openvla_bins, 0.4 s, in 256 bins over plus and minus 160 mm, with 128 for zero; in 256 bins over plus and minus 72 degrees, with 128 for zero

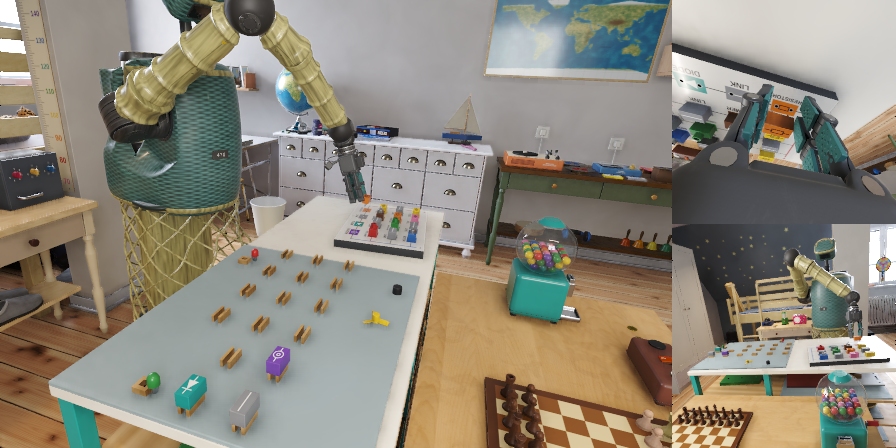R 75 -99 1355, 25 93 25, 25 -31 92, 38. Base. Camera 441, 5 -94 -34

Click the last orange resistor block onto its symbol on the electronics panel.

129 131 133 127 128 125 61 128 128 128
